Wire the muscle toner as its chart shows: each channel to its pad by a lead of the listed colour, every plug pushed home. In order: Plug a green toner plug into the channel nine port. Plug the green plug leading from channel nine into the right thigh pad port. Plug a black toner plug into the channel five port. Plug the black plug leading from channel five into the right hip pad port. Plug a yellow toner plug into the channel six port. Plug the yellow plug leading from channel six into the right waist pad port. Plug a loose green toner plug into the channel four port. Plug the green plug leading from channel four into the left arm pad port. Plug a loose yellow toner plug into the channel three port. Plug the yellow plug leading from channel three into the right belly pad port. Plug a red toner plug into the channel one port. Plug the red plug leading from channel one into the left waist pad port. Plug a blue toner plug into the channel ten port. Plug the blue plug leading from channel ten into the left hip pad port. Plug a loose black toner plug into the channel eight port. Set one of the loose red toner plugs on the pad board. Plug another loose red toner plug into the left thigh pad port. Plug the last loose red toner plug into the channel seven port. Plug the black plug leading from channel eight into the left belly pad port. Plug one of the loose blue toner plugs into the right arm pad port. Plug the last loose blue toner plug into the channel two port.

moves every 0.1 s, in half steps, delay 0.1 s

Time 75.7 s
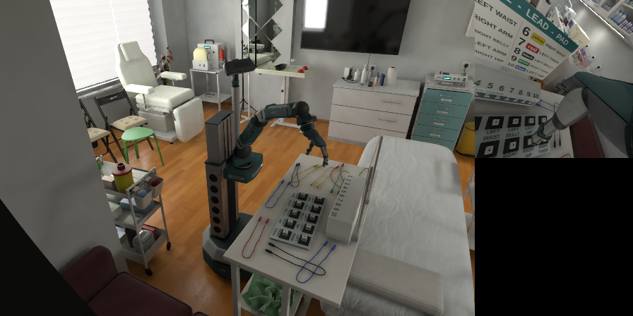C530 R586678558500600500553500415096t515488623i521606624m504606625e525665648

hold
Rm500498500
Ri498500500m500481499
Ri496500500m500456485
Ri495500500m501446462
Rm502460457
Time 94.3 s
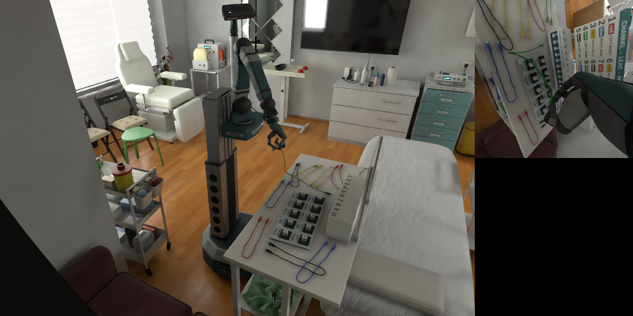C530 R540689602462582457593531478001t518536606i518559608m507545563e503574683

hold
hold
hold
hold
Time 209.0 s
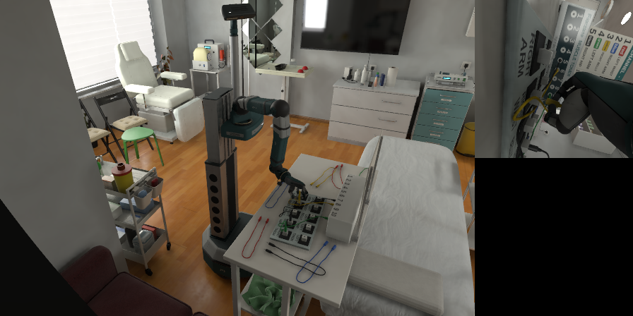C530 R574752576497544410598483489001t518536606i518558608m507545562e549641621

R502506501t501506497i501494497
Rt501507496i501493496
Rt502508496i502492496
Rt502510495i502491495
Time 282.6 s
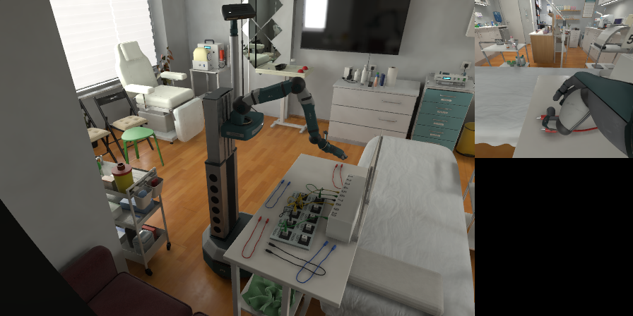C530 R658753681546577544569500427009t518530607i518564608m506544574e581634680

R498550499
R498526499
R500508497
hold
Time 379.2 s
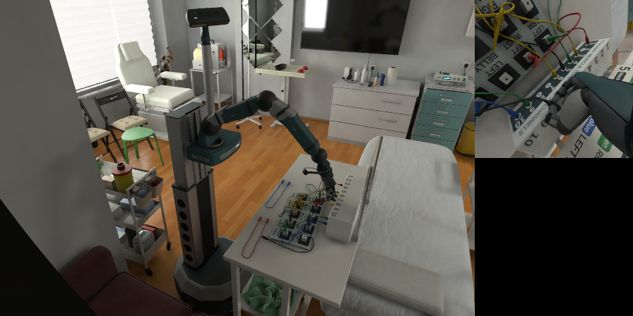C530 R609730546503575434567547558001t516535606i518557608m506545563e528618587

R535486479525562466500m500499502
R535488479526560464500
R533490480526554464500m500499502
R528492484524548467500
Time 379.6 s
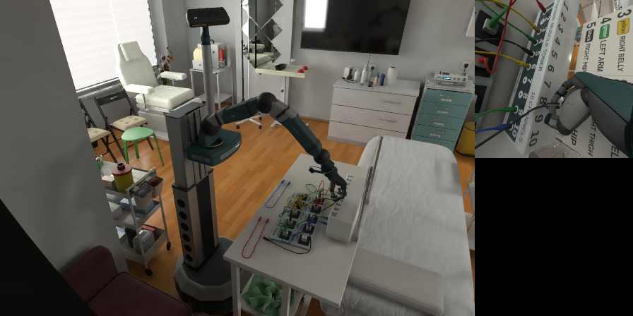C530 R616728542497586450595518526002t517534607i519557609m506544564e529620585

R522498490520536474500
R516508493513524482500
R509524496m500500501
R503534499
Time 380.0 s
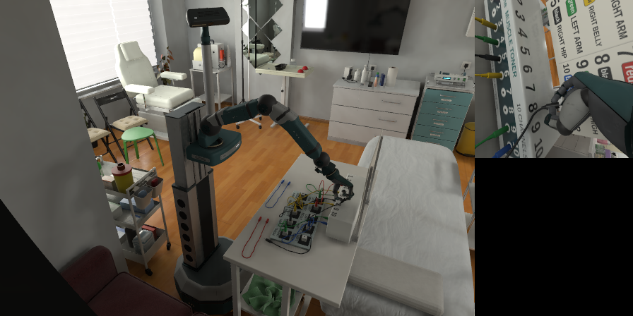C530 R620729540501592461600500504002t516533607i519557609m506544565e529623584

R500540500500500500500t501506498i501495497
R500540500t501504498i500495497
R500524500t500498501i499503501m500500502
Rt500495501i499508502m500499503
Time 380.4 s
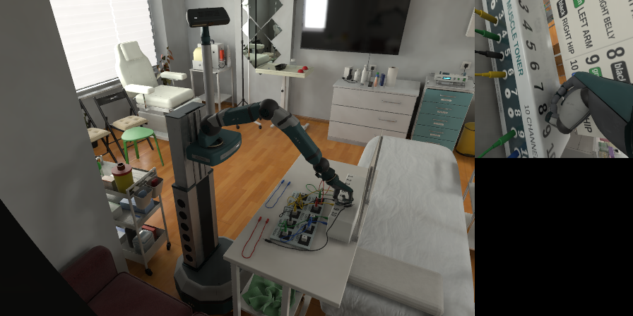C530 R620736540502592461600500504000t517538605i519552605m507544566e531627583

Ri499508503m500499503
Rm500500502
Rm500500502
R498508499499498502500i499504502
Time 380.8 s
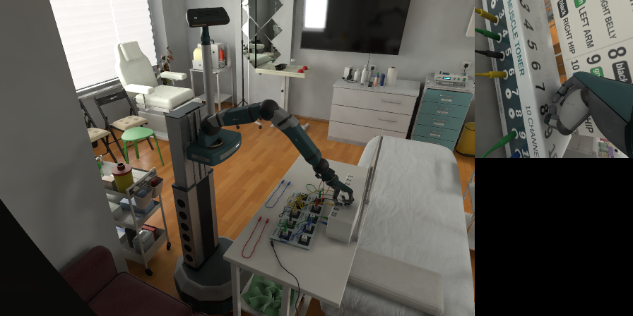C530 R620736540502592461600499504001t517534606i519557606m507543570e531627583

R498508499488488500500t500499501i499505503m500500501
R498508499476476498500
R497508501464468495500t500499502i499505504
R497508501456466493500
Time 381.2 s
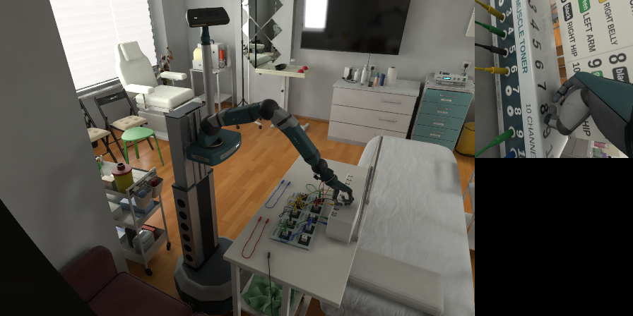C530 R620736540508587451599499515002t517534606i519559607m507543571e531626584

R497510501455468490500i499505503
R498510499458474489500t501496502i499507503
R499510497474484494500t501495502i499508503
R499510497t501504500i500497501m500501503
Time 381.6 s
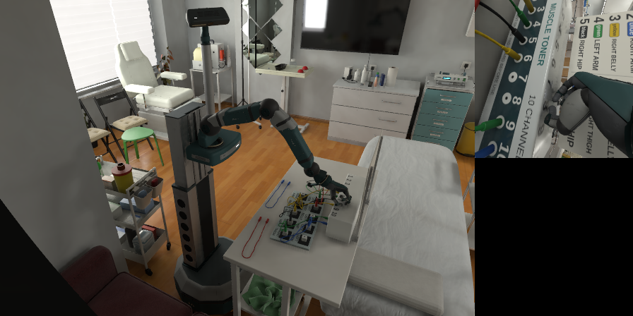C530 R621735540527567431594499535005t517533607i518562608m507543571e532627585

Ri501495500
Rt501505499i501494499
Ri501493499
R493510496
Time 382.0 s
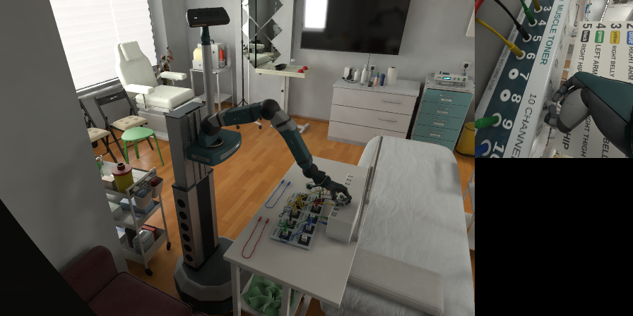C530 R622735539528565430593499536000t517537607i518560609m507544574e532628585

R493510496499500502500i501494500
R495510497t500496500i501494500
hold
Rt500500499i500498498
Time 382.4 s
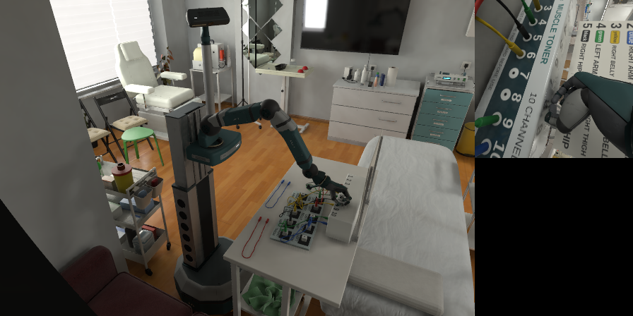C530 R621735539528565430593499536000t517535606i519555608m507544574e532627585

Rt501504498i501497497m500500498
Rm500500497
Rm500500497
R496508500t500501500m500500497
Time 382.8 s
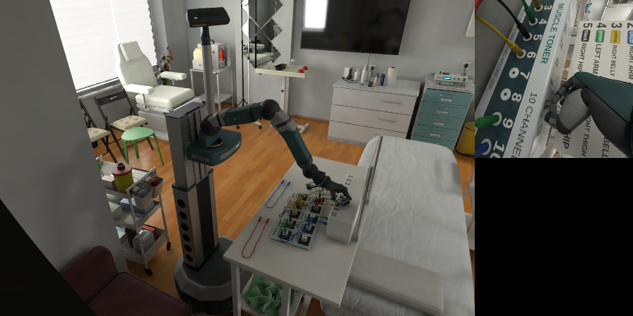C530 R621735539528565430593499536000t518538605i519555607m507544571e532628584

Rm500500497
Rm500500497
Ri500497500
hold
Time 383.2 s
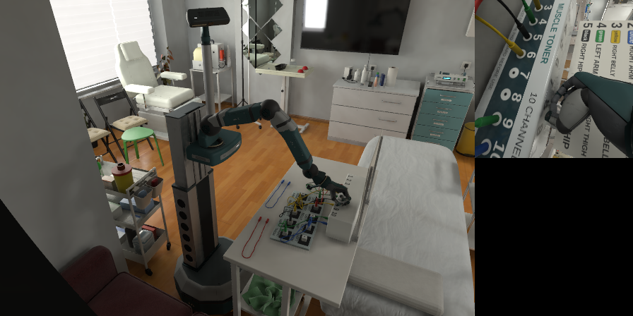C530 R621735539528565430593499536000t518538605i519554606m507544568e532628584

R496508500
R496506500
R496492500t500501500i500497499
R496476500
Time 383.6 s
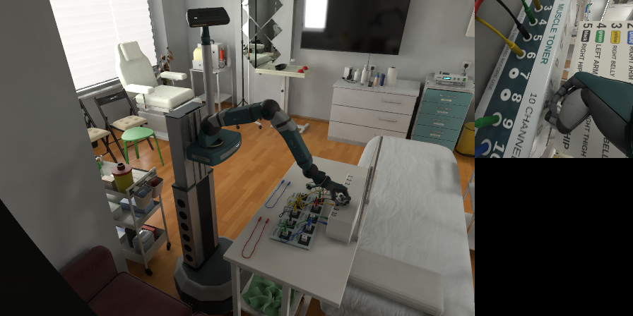C530 R621735539528565430593499536000t518538605i519554607m507544567e532628585

R498460499t500502499i500497499
R500460500t500503499m500500499
R500476500t500503499i500497499m500500498
Rt500502500i500498500m500500497
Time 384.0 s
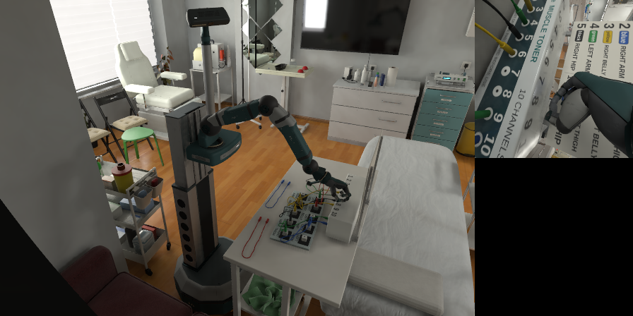C530 R621727539528565430593500536000t518539605i519551606m507544567e530622586

R501498498t500500501i500499500
Rm500500501
Rt500501500m500500502
Rm500500503
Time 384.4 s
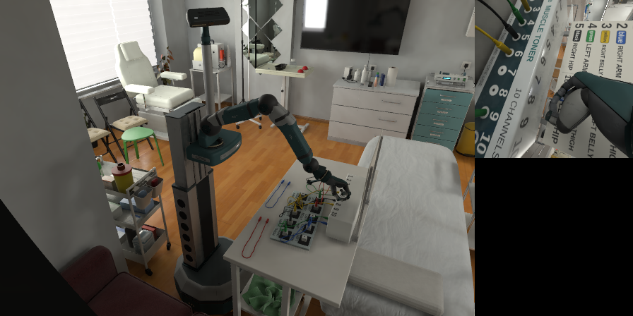C530 R621727539528565430593500536000t518539606i519551607m507544565e529622586

hold
E499500
E486504
E460512
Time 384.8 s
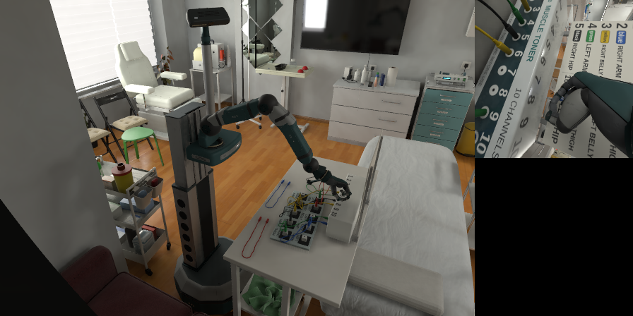C530 R621727539528565430593500536000t518539606i519551607m507544567e529622586

E426522
E394532
E370539
E358542
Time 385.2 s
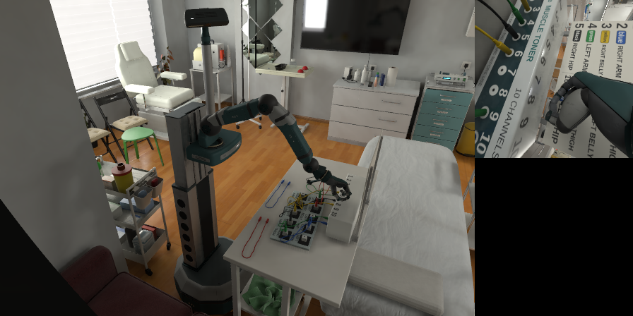C530 R621727539528565430593500536000t518539606i519551607m507544567e529622586

E359542
E373538
E399530
E435519
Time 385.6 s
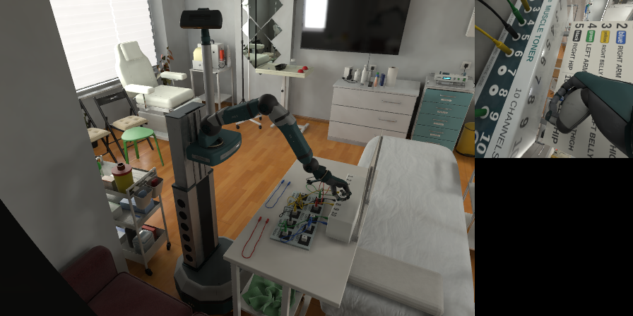C530 R621727539528565430593500536000t518539606i519551607m507544567e529622586

hold
hold
hold
hold
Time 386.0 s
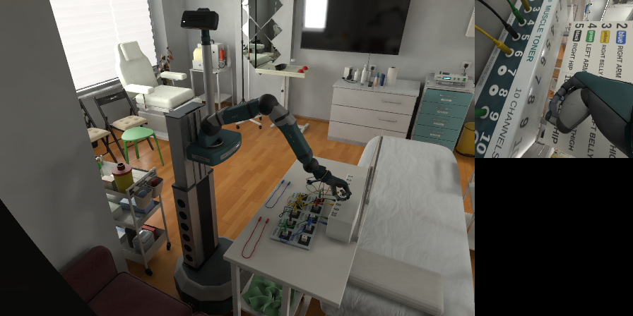C530 R621727539528565430593500536000t518539606i519551607m507544567e529622586

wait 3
E506500
E522498
E544496
E570493
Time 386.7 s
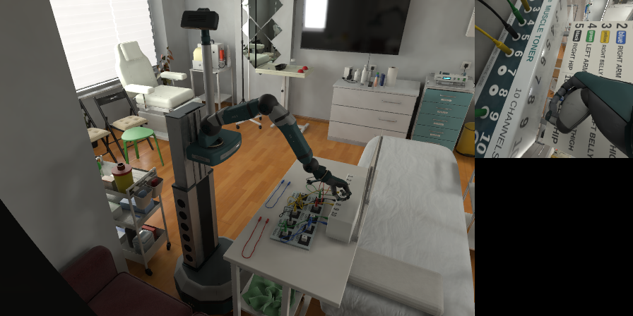C530 R621727539528565430593500536000t518539606i519551607m507544567e529622586

E595490
E618488
E638486
E655485
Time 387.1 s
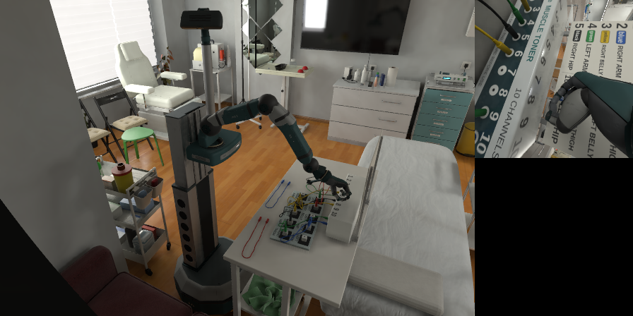C530 R621727539528565430593500536000t518539606i519551607m507544567e529622586

E668483
E676482
E681482
E680482
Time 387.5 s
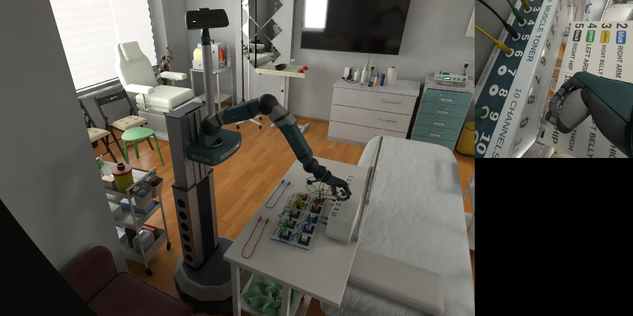C530 R621727539528565430593500536000t518539606i519551607m507544567e529622586

E675483
E665484
E652485
E635486
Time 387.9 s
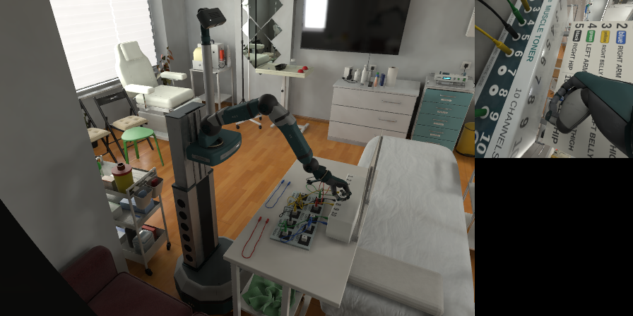C530 R621727539528565430593500536000t518539606i519551607m507544567e529622586

E614488
E590491
E564494
hold
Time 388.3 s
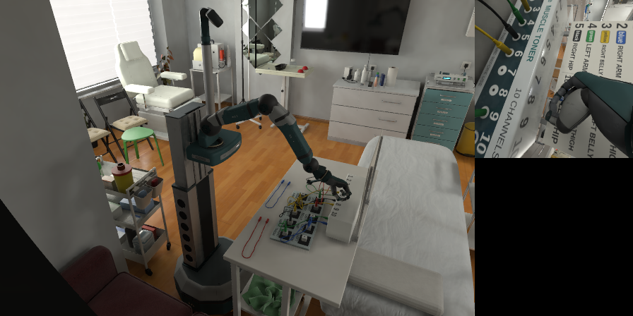C530 R621727539528565430593500536000t518539606i519551607m507544567e529622586

hold
hold
hold
hold
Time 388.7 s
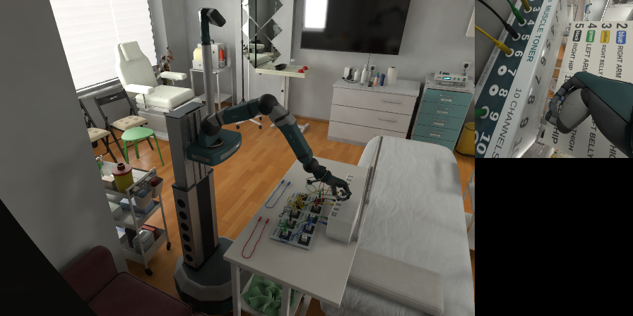C530 R621727539528565430593500536000t518539606i519551607m507544567e529622586

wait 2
E499500
E486499
E462498
E430496
E398495
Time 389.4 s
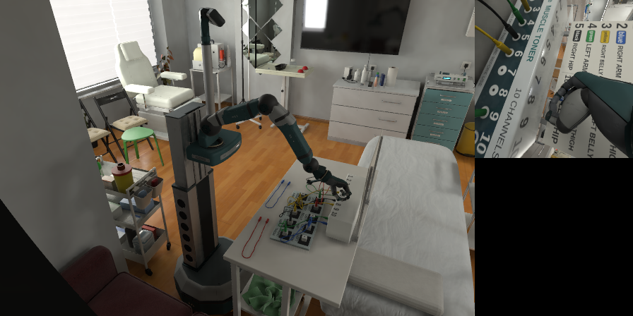C530 R621727539528565430593500536000t518539606i519551607m507544567e529622586

E372494
E353493
E344492
E343492
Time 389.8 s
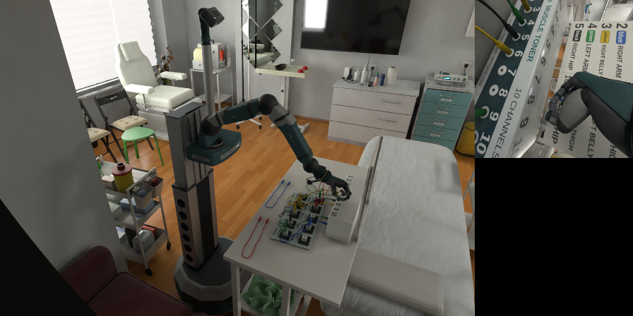C530 R621727539528565430593500536000t518539606i519551607m507544567e529622586

E353493
E371494
E399495
E432497
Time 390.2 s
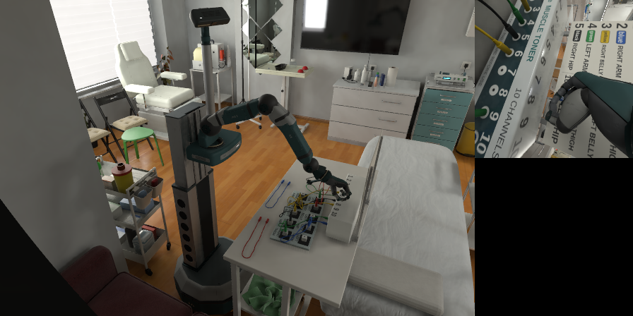C530 R621727539528565430593500536000t518539606i519551607m507544567e529622586

hold
hold
hold
hold
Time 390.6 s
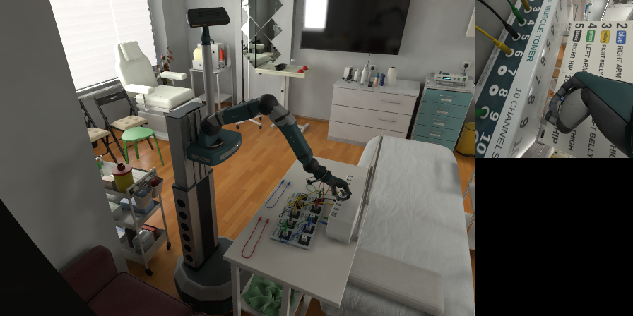C530 R621727539528565430593500536000t518539606i519551607m507544567e529622586

hold
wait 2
R483476502506504501500t500501500i500500499m500500501
R464450502513510505500t500497500i499505500m500500502
R444424500521516508500t500492501i499510501m499501504
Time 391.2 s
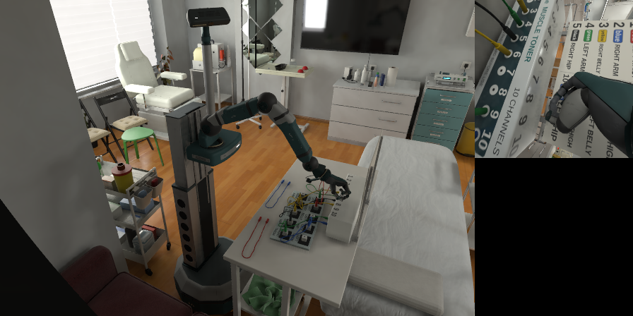C530 R617722540525569432594500534000t518539606i519553607m507544568e526616586

R431414495526520511500t500491502i499511501m499501504
R420418474531528514500m500500502
R413432451533534515500t500497500i499504500m500500502
R410452432533540515500
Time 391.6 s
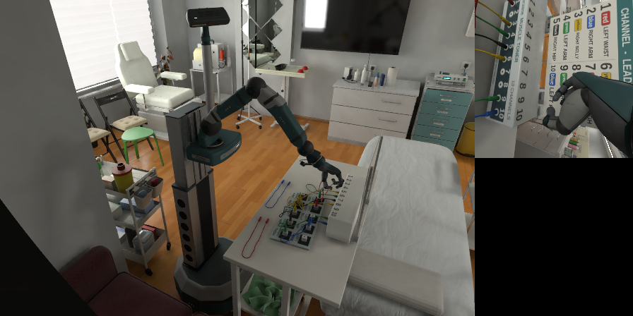C530 R601706536506583445599502515009t518530607i518564608m506544572e513599587

R409468417531542514500
R407474413530544515500m500499501
R402476418531546514500
R397474422530548513500m500499501
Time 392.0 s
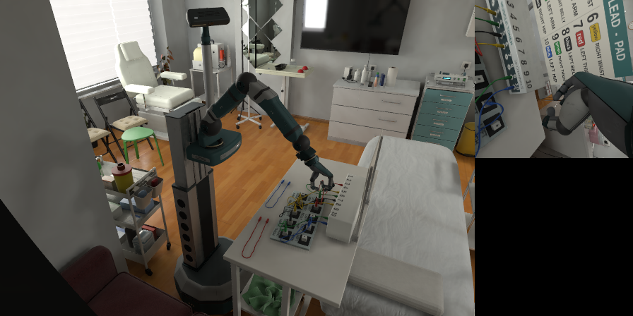C530 R580700520484593467598512485009t518530607i518564608m506544574e504595582

R395476425530548513500
R396480424530548513500
R396484421528550512500
R400490414525550508500
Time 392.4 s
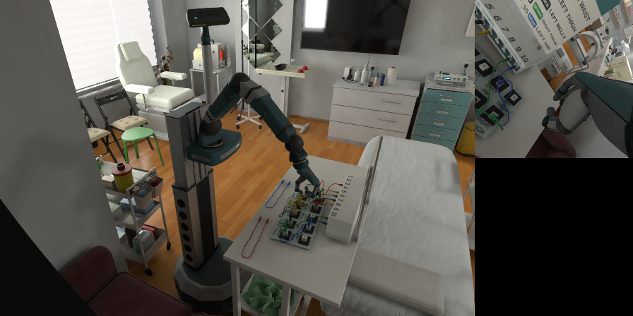C530 R559696506469595496586526455009t518530607i518564608m506543574e497595575

R406496406522550506500
R414504401519548504500
R419508397517544503500
R417510401515542502500
